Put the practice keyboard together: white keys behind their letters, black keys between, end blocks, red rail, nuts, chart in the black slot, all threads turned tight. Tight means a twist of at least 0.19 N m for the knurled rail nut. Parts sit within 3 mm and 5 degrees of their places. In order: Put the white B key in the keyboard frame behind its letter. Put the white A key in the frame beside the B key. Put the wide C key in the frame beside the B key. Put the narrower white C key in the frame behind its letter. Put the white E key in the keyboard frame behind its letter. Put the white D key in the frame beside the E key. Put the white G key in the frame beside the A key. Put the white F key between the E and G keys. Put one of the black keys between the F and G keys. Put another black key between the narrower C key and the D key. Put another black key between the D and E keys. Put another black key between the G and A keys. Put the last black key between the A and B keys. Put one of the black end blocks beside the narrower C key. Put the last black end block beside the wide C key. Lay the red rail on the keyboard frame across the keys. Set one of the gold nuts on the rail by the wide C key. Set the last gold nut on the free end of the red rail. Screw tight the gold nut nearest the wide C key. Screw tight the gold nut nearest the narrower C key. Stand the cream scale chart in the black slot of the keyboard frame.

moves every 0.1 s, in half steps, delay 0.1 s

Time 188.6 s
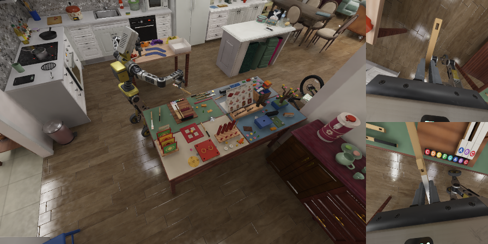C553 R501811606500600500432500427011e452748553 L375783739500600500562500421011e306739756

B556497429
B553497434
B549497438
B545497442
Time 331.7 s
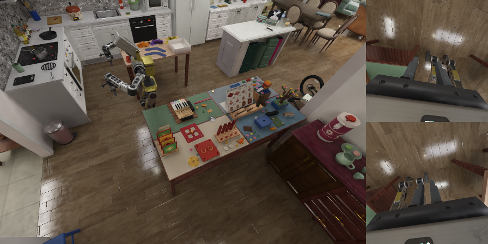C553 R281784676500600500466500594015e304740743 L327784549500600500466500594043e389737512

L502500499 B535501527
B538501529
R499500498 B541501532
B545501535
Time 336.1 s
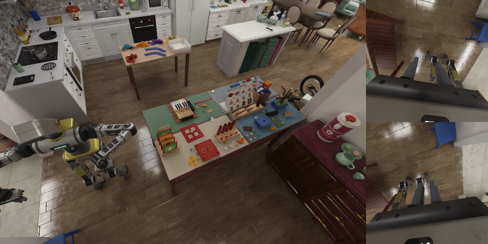C553 R247784292500600500407500463015e179740312 L373783342500600500407500463043e407737405

B535501527
B531501524
B528501522
B524500519
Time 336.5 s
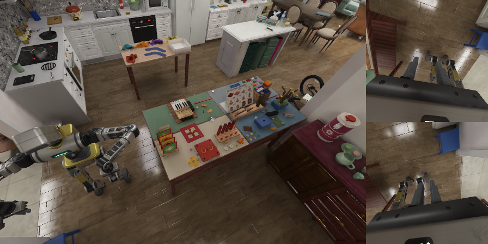C553 R261784277500600500410500456015e192740292 L382784337500600500410500456043e412737402

R498500501 B521500516
L499500498 B517500513
B514500510
B510500508
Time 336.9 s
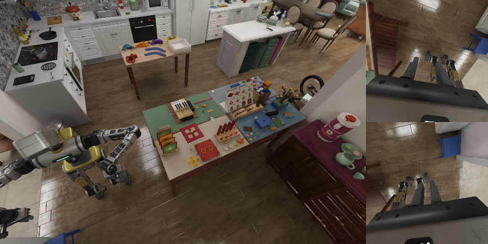C553 R269784269500600500412500452015e199740281 L388784334500600500412500452043e415737400

B506500505
hold
B502500501
B505500503
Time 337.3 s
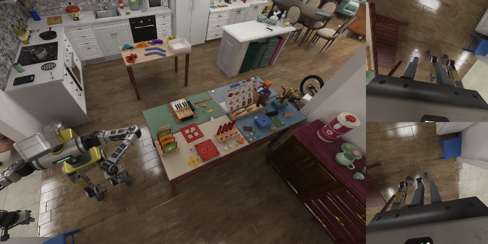C553 R271784268500600500413500451015e201740279 L389783333500600500413500451043e415737400

B508500505
B512500508
B515500510
L500500500 B519500512
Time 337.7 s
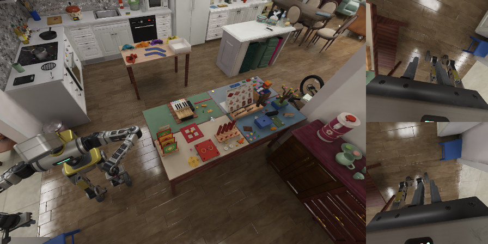C553 R276784263500600500414500449015e206740273 L392783331500600500414500449043e417737399

B522501514
B526501516
B529500518
B532500520
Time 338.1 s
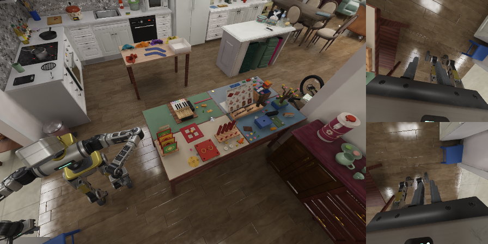C553 R287784253500600500416500445015e217740260 L400784327500600500416500445043e422737396

B535501523
B538501525
B541501526
L500500500 B544501528
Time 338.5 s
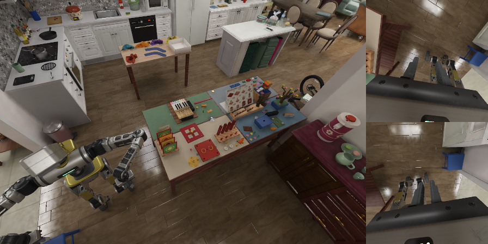C553 R305784239500600500421500439015e234740240 L412783321500600500421500439043e428737391

B547501530
B550502532
R502500499 B552502533
B555502535
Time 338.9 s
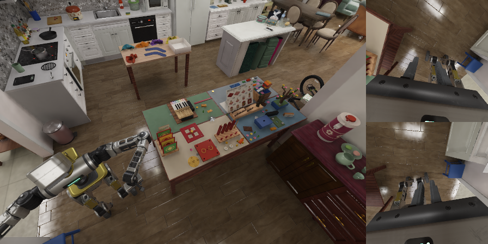C553 R330784223500600500427500432015e259740217 L429783315500600500427500432043e438737387

B557502537
B559502538
B561502539
B564502540
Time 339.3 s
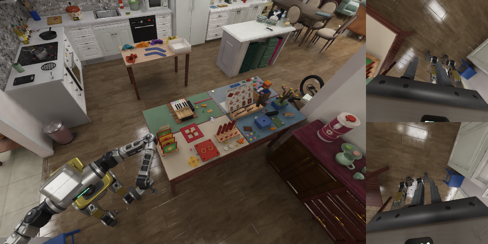C553 R361784207500600500435500424015e292740193 L449783310500600500435500424043e450737382

B565502542
B567503543
B569503544
B570503545
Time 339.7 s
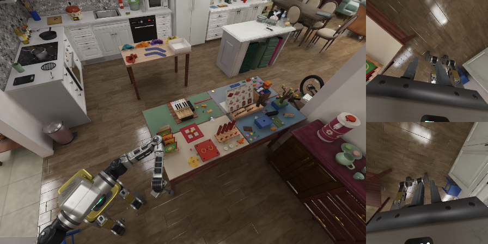C553 R399784193500600500446500416015e332740171 L472783307500600500446500416043e464737379

B571503546
B572503546
B573503546
B574503547
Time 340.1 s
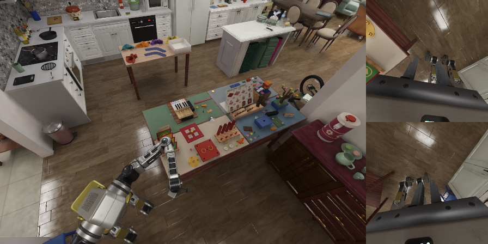C553 R442784184500600500458500409015e378740152 L498783307500600500458500409043e479737377

B575503548
B575504548
B575504548
B575503549
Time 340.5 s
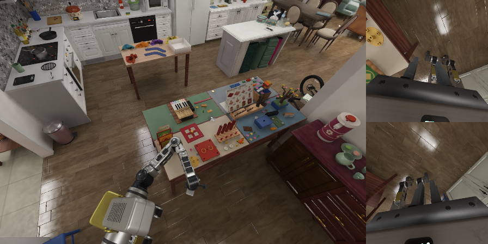C553 R487784182500600500472500404015e429740141 L524783311500600500472500404043e495737378

B575503549
B575503548
B575503548
B575503548
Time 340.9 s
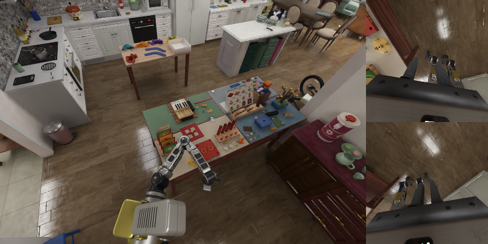C553 R532784186500600500487500401015e481740136 L549783319500600500487500401043e511737380

B574503547
B573503546
B572503546
B571503545
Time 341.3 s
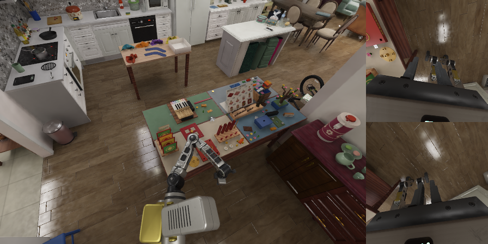C553 R575784196500600500501500400015e531740140 L573783331500600500501500400043e526737386

B569503544
B567503543
L498500501 B566503543
B565503542
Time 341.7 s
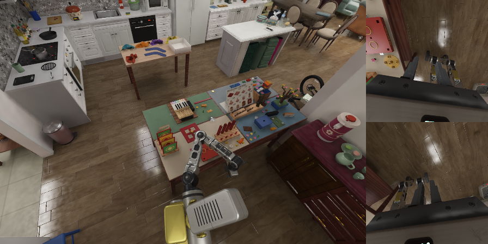C553 R612784211500600500515500401015e577740149 L592783344500600500515500401043e539737392

B563502540
B560502538
B558502537
B556502536
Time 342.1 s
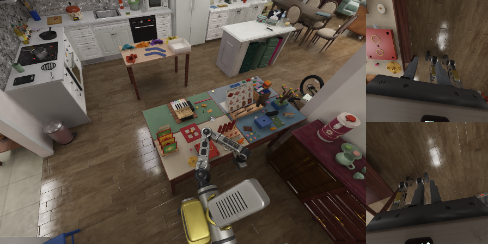C553 R645784228500600500526500404015e617740163 L609783358500600500526500404043e550737400

B554502535
B551501533
B548501531
B546501529
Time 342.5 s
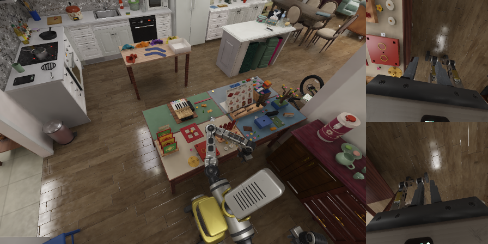C553 R670784246500600500536500407015e649740178 L621784372500600500536500407043e558737407

L500500500 B543501527
B540501525
B537501523
B533501522
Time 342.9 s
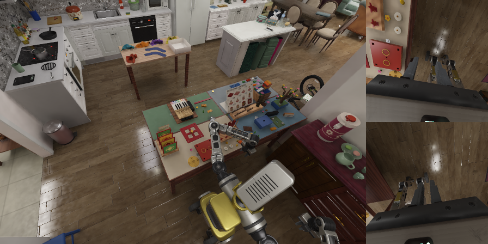C553 R689784262500600500543500410015e673740192 L630784383500600500543500410043e565737413

B530501520
B527500517
R499500498 B524500515
L502500499 B521500513
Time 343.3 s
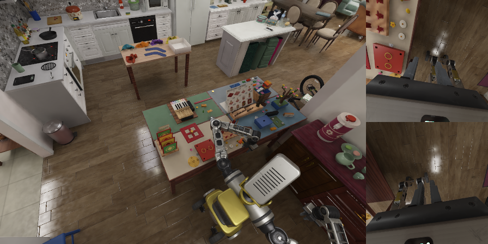C553 R701784273500600500548500412015e689740203 L635784391500600500548500412043e568737418

B517500511
B513500509
B510500507
B507500504
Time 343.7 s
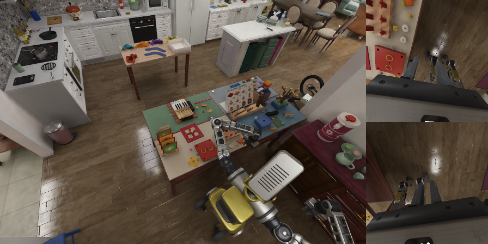C553 R706784279500600500551500414015e696740209 L638784396500600500551500414043e570737420

hold
hold
hold
hold
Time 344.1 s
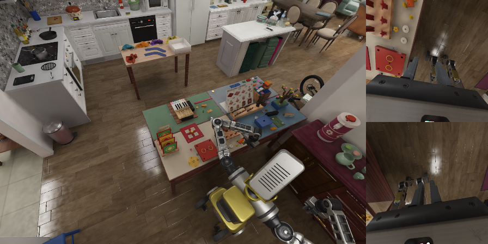C553 R707784280500600500551500414015e697740209 L638784396500600500551500414043e571737420

hold
hold
B505500500
B511500499
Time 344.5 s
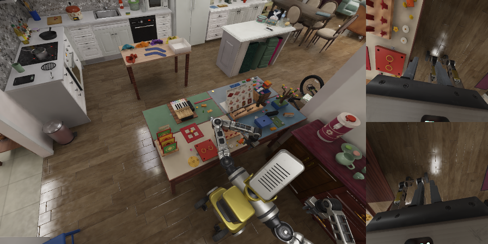C553 R707783280500600500551500414015e698740210 L639783396500600501551500414043e571737421

B519500499
B526500498
B533500498
B539500497
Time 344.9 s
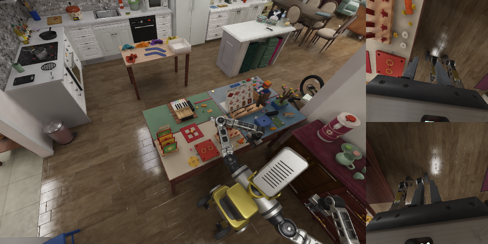C553 R717784285500600500550500414015e707740215 L648783402500600501550500414043e581737426

B544500497
B549500496
B555500496
B559500496
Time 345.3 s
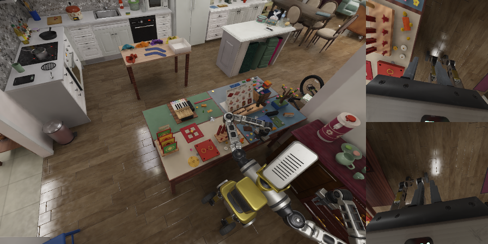C553 R735783294500600500550500413015e724740224 L668783412500600500550500413043e601737438

B563499496
B566499496
B568500495
B570500495
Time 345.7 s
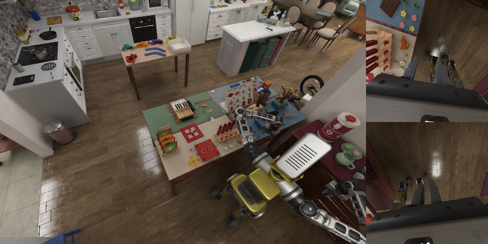C553 R760784307500600500548500412015e748740237 L695784425500600500548500412043e628737452

B571500495
B571500495
B571500495
B570499495
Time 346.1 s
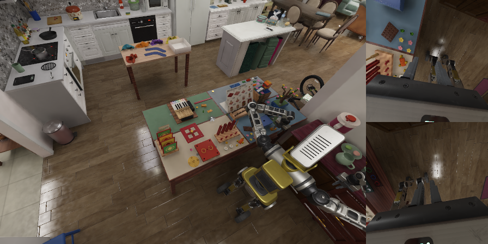C553 R787784321500600500547500412015e774740251 L724784440500600500547500412043e658737467

B568499496
B566500496
B563500496
B559500496
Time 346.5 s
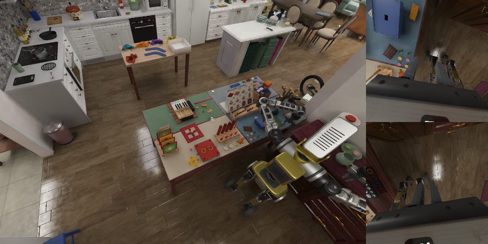C553 R813784333500600500546500411015e799740263 L751784453500600500546500411043e685737481

B554500496
B549500496
B543500497
B538500497
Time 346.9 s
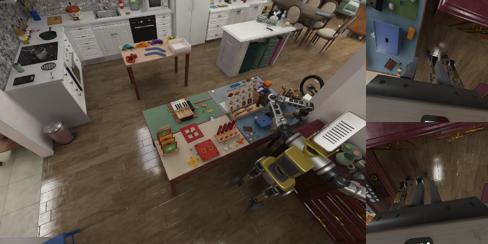C553 R833784342500600500545500411015e818740272 L772784462500600500545500411043e706737491

B532500498
B525500498
B518500499
B511500499
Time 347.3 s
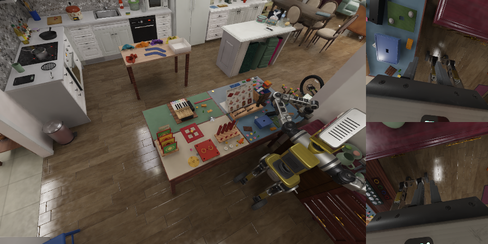C553 R843784346500600500544500410015e828740277 L783784467500600500544500410043e718737497

hold
hold
hold
hold
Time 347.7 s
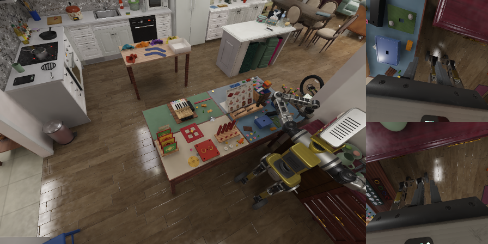C553 R844784346500600500544500410015e829740277 L784783468500600500544500410043e719737497

hold
hold
hold
L499504505500492500506
L497510514500484500500
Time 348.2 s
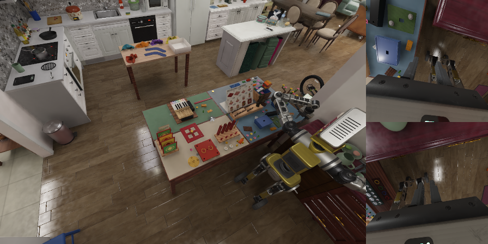C553 R844784346500600500544500410015e829740277 L784784468500600500545500411043e718737497

L493518527500470500500
L490524538500454500500
L488532549500440500500
L485538556500432500500
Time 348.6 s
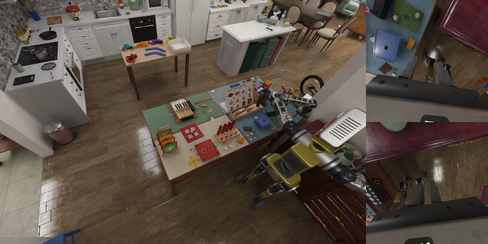C553 R844784346500600500544500410015e829740277 L783788474500600500568500426049e713740497

L484540559500430500500
L485538560500428500500
L485538560502428499500
L485540560502430499500
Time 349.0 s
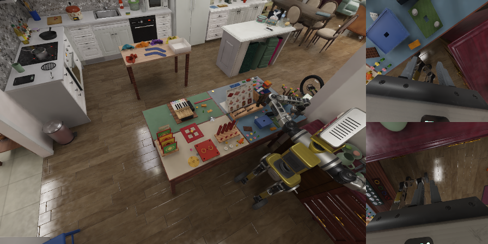C553 R844784346500600500544500410015e829740277 L779797488499600500596501472049e707745497

L485540560500430500500
L487538559500428500500
L486538558502428499500
L484540559502428499500
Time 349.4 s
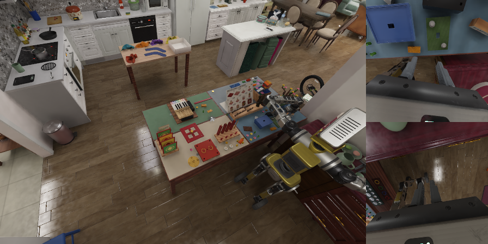C553 R844784346500600500544500410015e829740277 L776805501499600500596501526049e704747496

L485540560500428500500
L485538560500428500500e502500499
L487538559502430499500e502500499
L487538559502430499500e504502500
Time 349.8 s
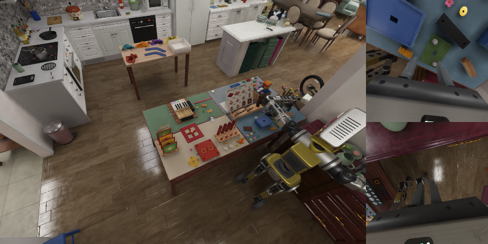C553 R844783347500600500544500410015e829740277 L772814514499600500568501573049e704748496

L484540559500428500500e511504503
L487538559500428500500e515504505
L487540559502430499500e519506505
L486542558502432499500e522506505
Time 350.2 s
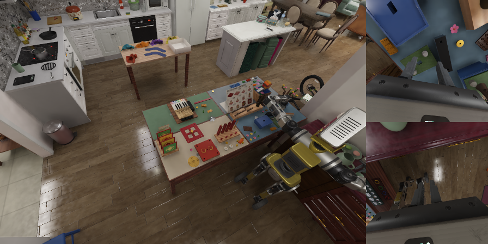C553 R844784346500600500544500410015e829740277 L769823527500600500520501598049e707749497

L488546549502440499500e527506507
L490546538500452500500
L496538524500472500500
L497530511502490499500
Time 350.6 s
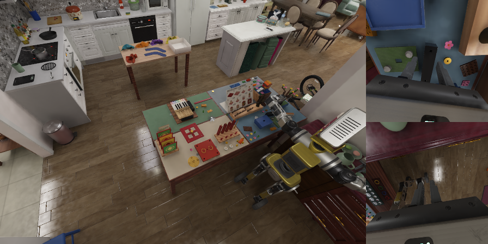C553 R844784346500600500544500410015e829740277 L767833537500600499479500598049e713751498

L499516503
hold
hold
hold
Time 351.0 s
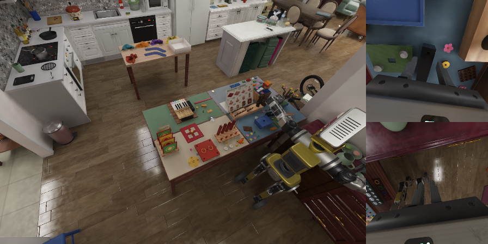C553 R844784346500600500544500410015e829740277 L767836538500600500477500597049e714751498

hold
L500508500
L502516499
L502524499
L502528499
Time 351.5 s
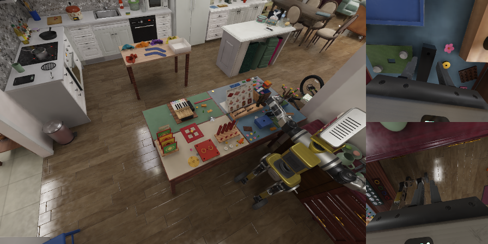C553 R844784346500600500544500410015e829740277 L767838537500600500477500597049e715752498

L500524500
L500518500
L500510500
hold
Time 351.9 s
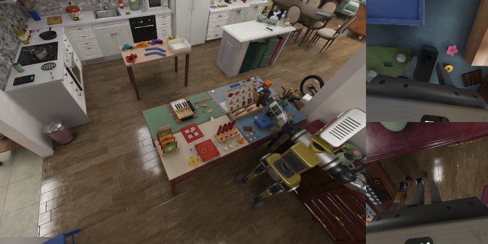C553 R844784346500600500544500410015e829740277 L767843537500600500477500597049e717754498

hold
L500498500500498500460
L500498500500498500460
L500500500500500500463
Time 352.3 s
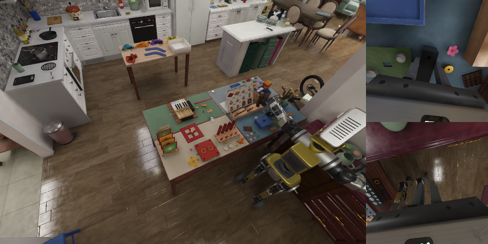C553 R844784347500600500544500410015e829740277 L767843537500600500477500597036e717754498

hold
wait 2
L500488500
L500470500
L502442499500502500500
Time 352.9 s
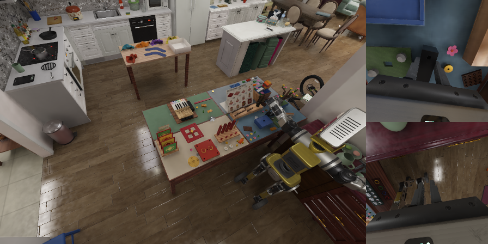C553 R844784347500600500544500410015e829740277 L767840538500600500477500597036e715753498

L503420493500508500500
L505410478500524500500
L508414463498544501500
L512432451498558501500
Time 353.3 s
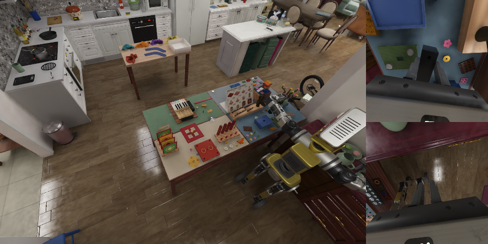C553 R844784347500600500544500410015e829740277 L768822533500600500495500600036e708749497

L515450444500566500500
L516462441499570498500
L515464440499572498500
L515466440500572500500
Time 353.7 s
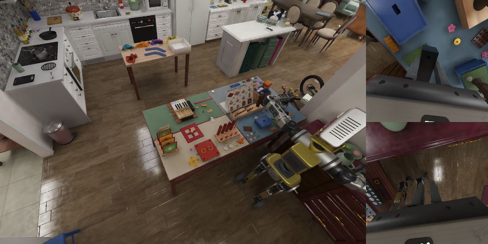C553 R844784347500600500544500410015e829740277 L771812520500600500546500589036e704748496

L513468441498570501500e496490498
L513468441498570501500
L515468440499570498500
L516466441499570498500
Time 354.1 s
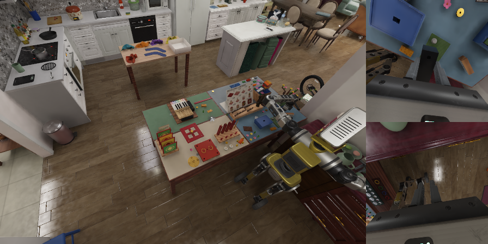C553 R844784347500600500544500410015e829740277 L774805507500600501585500552036e703746496

L516466441498570501500
L515468440498570501500
L513466441500570500500
L513466441500572500500e517484501
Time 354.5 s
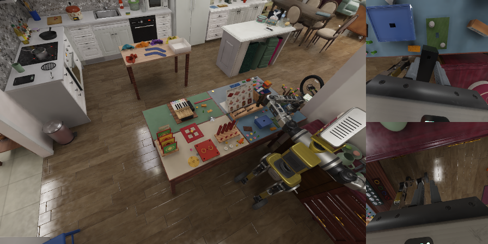C553 R844784347500600500544500410015e829740277 L778798494500600501600500500036e705745496

L515468440498572501500e523482503
L516466441498570501500e525484503
L514466442498570501500e527482502
L514466442500570500500
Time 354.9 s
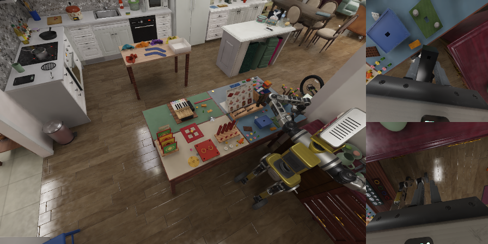C553 R844784346500600500544500410015e829740277 L781791481500600500586500448036e711741497

L514468442500568500500
L513472448498562501500
L511476456498552501500
L508482470497536499500
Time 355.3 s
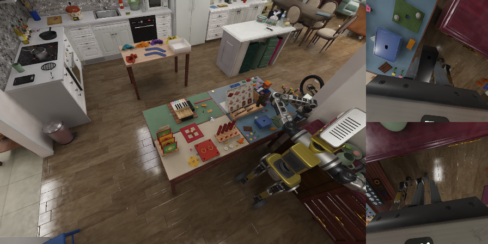C553 R844784346500600500544500410015e829740277 L784785470500600500553501415036e717738497

L503490482500520500500
L502496492500508500500
hold
hold
